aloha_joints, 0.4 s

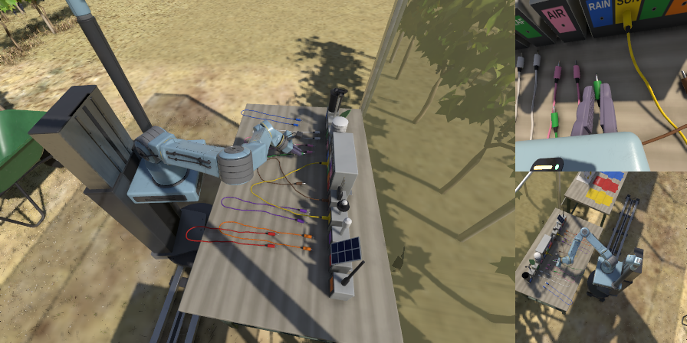R joints 36 75 71 121 63 -83 130, 634 73 56, 77 -4 -63, -5 -100 0, 10. Torso joints 520. Camera 492 -643 812, -4 63 -77, 100 0 -6
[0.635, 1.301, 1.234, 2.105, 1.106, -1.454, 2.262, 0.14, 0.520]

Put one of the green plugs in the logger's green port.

[0.749, 1.288, 1.254, 1.971, 1.105, -1.305, 2.073, 0.00, 0.520]
